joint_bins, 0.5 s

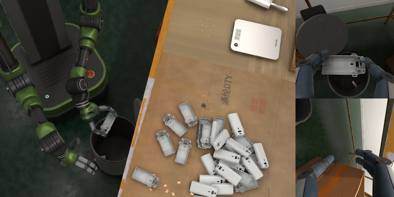R joints 0 22 88 8 -97 -31, 710 -143 628, 69 44 -57, 48 31 82, 53, tips 0 -35 145, 12 34 147, -12 34 147. L joints -39 -1 97 -34 -48 148, 550 38 548, 64 51 -58, 53 -84 -16, 90, tips 0 54 146, 12 -46 148, -12 -59 146. Torso joints 326. Camera 1109 -204 2325, -30 24 -92, 53 85 5

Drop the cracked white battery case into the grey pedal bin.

128 128 128 128 128 128 106 128 128 128 128 128 128 128 128 128 147 131 51 142 223 102 152 128 128 128 128 128 128 128 128 128 128
